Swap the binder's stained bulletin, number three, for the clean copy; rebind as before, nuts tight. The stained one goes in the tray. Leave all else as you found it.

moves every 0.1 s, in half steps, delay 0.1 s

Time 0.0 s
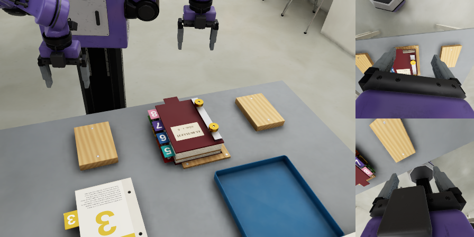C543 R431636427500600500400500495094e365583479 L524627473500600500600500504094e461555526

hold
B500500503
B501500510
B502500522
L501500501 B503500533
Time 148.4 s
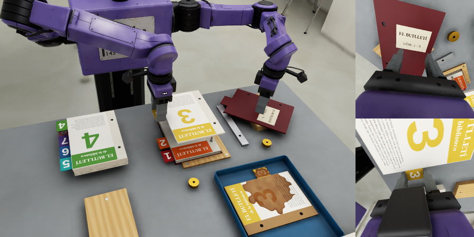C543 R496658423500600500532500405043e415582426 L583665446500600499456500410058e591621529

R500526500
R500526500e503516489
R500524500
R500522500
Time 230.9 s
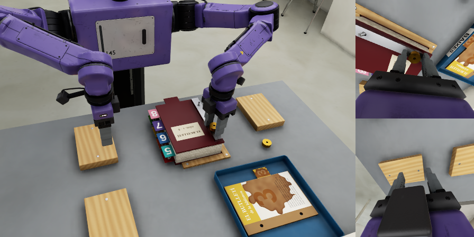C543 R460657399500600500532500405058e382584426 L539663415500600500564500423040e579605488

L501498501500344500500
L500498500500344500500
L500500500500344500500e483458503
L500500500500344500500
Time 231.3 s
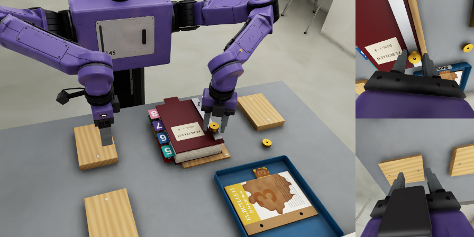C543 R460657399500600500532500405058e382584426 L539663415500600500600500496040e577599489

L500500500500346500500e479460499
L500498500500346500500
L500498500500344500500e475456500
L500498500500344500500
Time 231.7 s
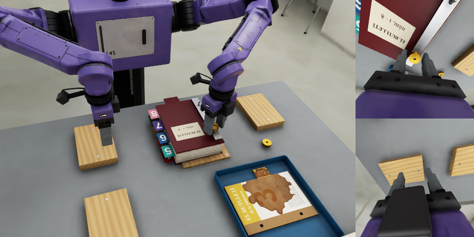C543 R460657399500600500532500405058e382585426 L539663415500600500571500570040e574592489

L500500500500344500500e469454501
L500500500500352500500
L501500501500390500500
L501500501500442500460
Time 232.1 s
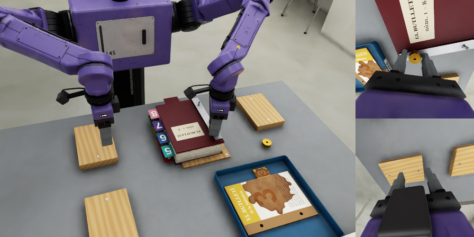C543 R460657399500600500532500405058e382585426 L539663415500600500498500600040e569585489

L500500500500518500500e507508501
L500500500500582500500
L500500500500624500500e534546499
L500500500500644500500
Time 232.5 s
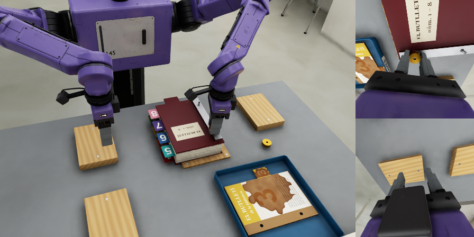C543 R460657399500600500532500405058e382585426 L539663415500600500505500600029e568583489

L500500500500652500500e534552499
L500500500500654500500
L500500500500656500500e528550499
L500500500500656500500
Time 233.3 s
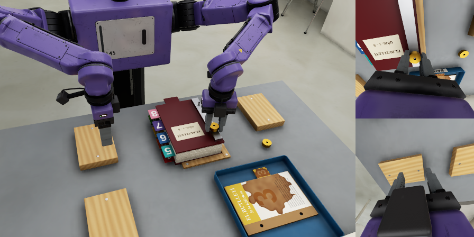C543 R460657399500600500532500405058e382585426 L539663415501600500599499489029e577598489

L500500500500656503500
L500500500500656503500e513542498
L500500500500656500500
L500500500500656500500e510542498
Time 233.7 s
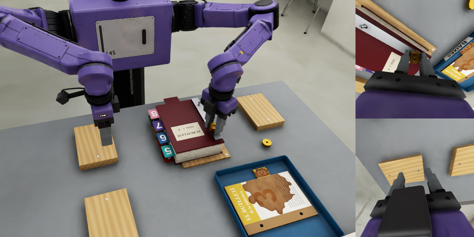C543 R460657399500600500532500405058e382584426 L539663415500600500559500419029e579604488

L500500500501654501500
L500500500501654501500e506542494
L500500500501654501500
L500500500501656501500e504540496
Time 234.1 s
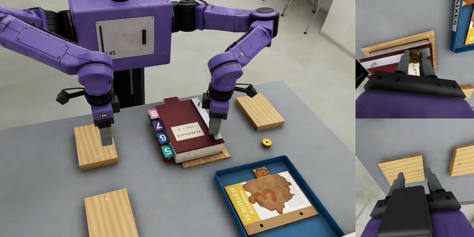C543 R460657399500600500532500405058e382585426 L539663415500600500481500402029e580610488

L500500500500656500500
L500500500500656500500e501544493
L500500500500656500500
L500500500500656500500
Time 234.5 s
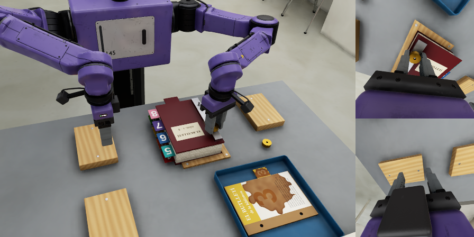C543 R460657399500600500532500405058e382585426 L539663415500600500415500448029e580616487

L500500500500656500500e498540493
L500500500500656500500
L500500500501656501500e494546492
L500500500501648501500
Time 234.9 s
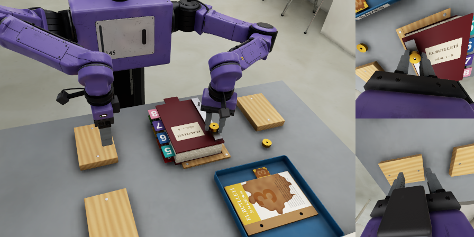C543 R460657399500600500532500405058e382584426 L539663415500600500404501528029e580623486

L500500500501608501500
L500498500500564500500
hold
hold
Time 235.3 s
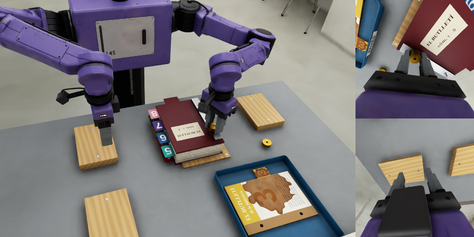C543 R460657399500600500532500405058e382585426 L539663415501600500434501575029e580628485

hold
hold
L500498500501454501511
L500498500500408500500e503478503
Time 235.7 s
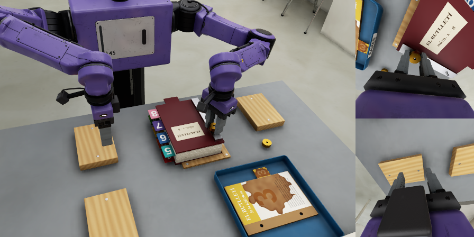C543 R460657399500600500532500405058e382585426 L539663415501600500435501576029e580628485

L500500500500370500500
L500500500500354500500
L500500500500348500500e503460506
L500500500500346500500
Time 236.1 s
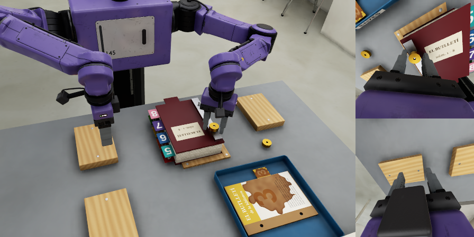C543 R460657399500600500532500405058e382584426 L539663415500600500402500521040e580624486

L500500500500344500500e503466508
L500500500500344500500
L500500500500344500500
L500500500500344500500e499460507
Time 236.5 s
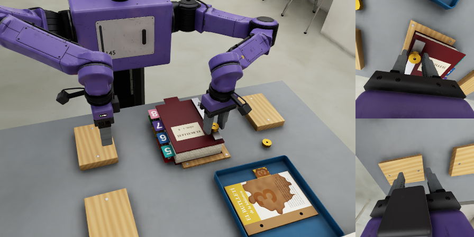C543 R460657399500600500532500405058e382585426 L539663415500600500418500442040e580618487

L500498500500344500500
L500498500500346500500e496466504
L500498500501346499500
L500500500501346499500e494466503
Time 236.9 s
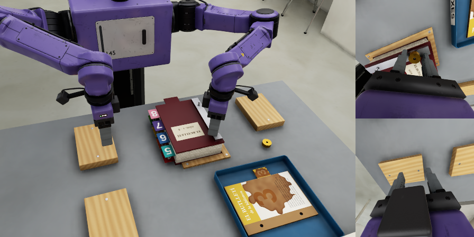C543 R460657399500600500532500405058e382585426 L539663415500600500487500401040e580611488

L500500500501344499500
L501500501500344500500e493464504
L501498501500344500500
L501498501500344500500e490464504
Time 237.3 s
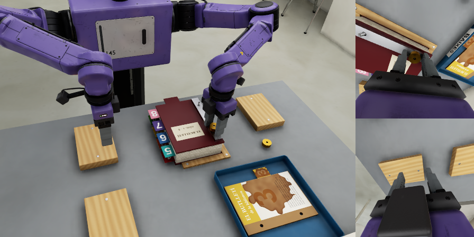C543 R460657399500600500532500405058e382584426 L539663415500600500564500423040e579605488

L500498500500344500500
L500500500500344500500
L500500500500344500500e482456502
L500500500501344499500
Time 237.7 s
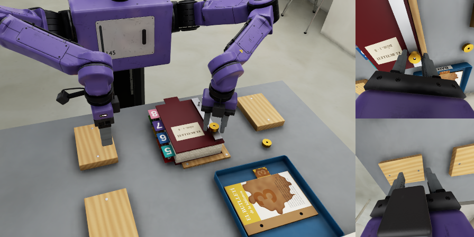C543 R460657399500600500532500405058e382585426 L539663415500600500600500496040e577599489

L500500500501346499500e480460500
L500498500500346500500
L500498500500346500500e476456502
L500498500500344500500
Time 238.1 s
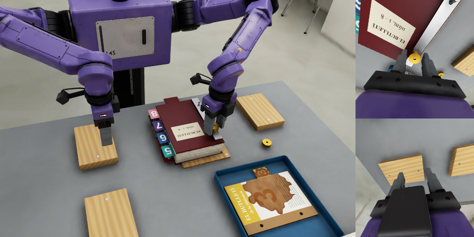C543 R460657399500600500532500405058e382585426 L539663415500600500571500571040e574592489

L500500500500344500500e469452501
L500500500500352500500
L500500500500390500500
L501498501500442500460e487484502
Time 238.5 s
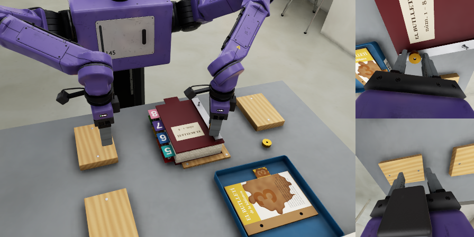C543 R460657399500600500532500405058e382584426 L539663415500600500498500600040e569585489

L501498501500518500500
L501500501500582500500e524532501
L500500500500624500500
L500500500500644500500e534550499
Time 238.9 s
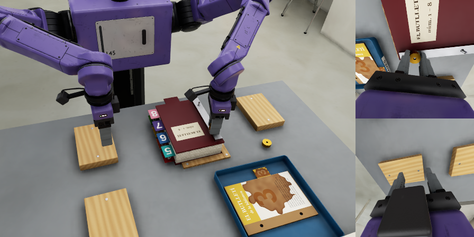C543 R460657398500600500532500405058e382585426 L539663415500600500505500600027e568584489

L500500500500652500500
L500500500499654501500e531552499
L500500500499654501500
L500500500499656501500e525550500
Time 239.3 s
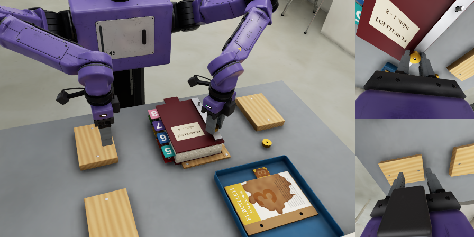C543 R460657399500600500532500405058e382585426 L539663415500600500575500566027e573591489

L500500500499656501500
L500500500499656501500e521550498
L500500500500654503500
L500500500500654503500
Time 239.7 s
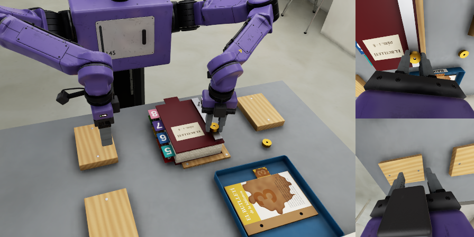C543 R460657399500600500532500405058e382585426 L539663415501600500599499489027e577598489

L500500500500656503500e514542500
L500500500501656501500
L500500500501656501500e511546497
L500500500501656501500
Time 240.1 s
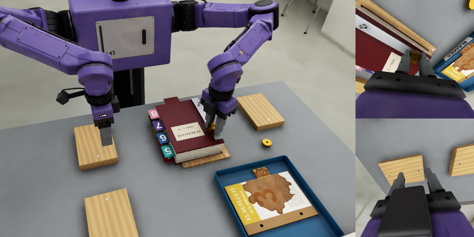C543 R460657399500600500532500405058e382585426 L539663415501600500559499419027e579604488

L500500500501656501500
L500500500501656501500e506542494
L500500500501656501500
L500500500501654501500
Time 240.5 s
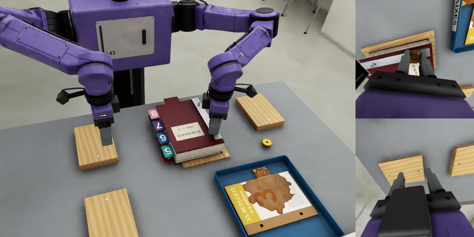C543 R460657399500600500532500405058e382585426 L539663415500600499480499402027e580611488

L500500500501654501500e501538493
L500500500500654500500
L500500500500656500500e501542496
L500500500500656500500
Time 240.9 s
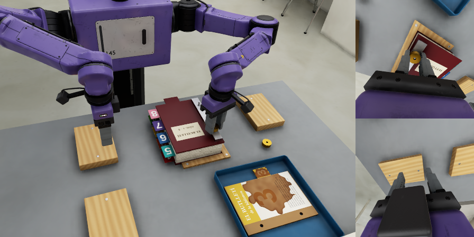C543 R460657399500600500532500405058e382585426 L539663415500600500415500448027e581617487

L500500500500656500500e498544493
L500500500500656500500
L500500500500656500500e494546492
L500500500500648500500
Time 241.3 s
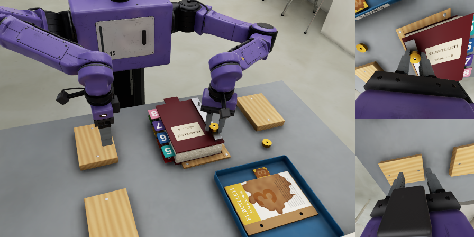C543 R460657399500600500532500405058e382585426 L539663415500600500404500528027e580623486

L500500500500610500500
hold
hold
L500500500500510500500
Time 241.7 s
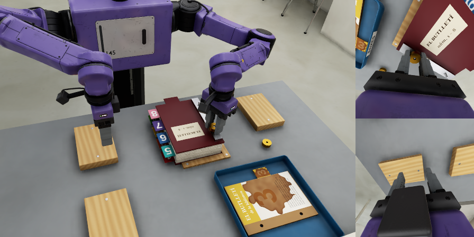C543 R460657399500600500532500405058e382584426 L539663415500600500433500575027e580628486

hold
hold
hold
L500500500500456500513
L500500500500412500500e503480503
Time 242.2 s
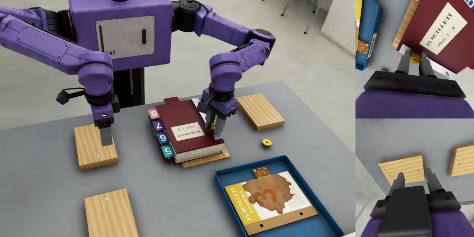C543 R460657399500600500532500405058e382584426 L539663415500600500435500576027e580628485

L500500500500374500500
L500498500500358500500
L500498500500352500500e504464507
L500498500500350500500
